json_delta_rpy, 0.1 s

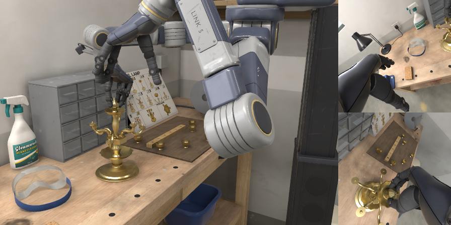R 529 30 258, 5 16 -99, -30 -94 -16, 21, tips 14 28 124, 25 63 125, 7 64 125, -10 43 56, -22 42 51. L 321 374 413, 0 0 -100, -100 0 0, 96, tips 15 12 123, 21 -106 124, 4 -106 125, -13 -107 122, -28 -104 102. Base. Camera 47 1016 536, 27 -92 -28, -96 -28 0

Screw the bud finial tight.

{"right": {"grip": 0.07, "thumb": {"thumb_x": -2.0, "thumb_y": -6.5, "thumb_z": 1.5}, "index": {"index_x": 0.9, "index_y": 3.6, "index_z": 1.0}, "middle": {"middle_x": 0.4, "middle_y": 3.0, "middle_z": 1.0}}}
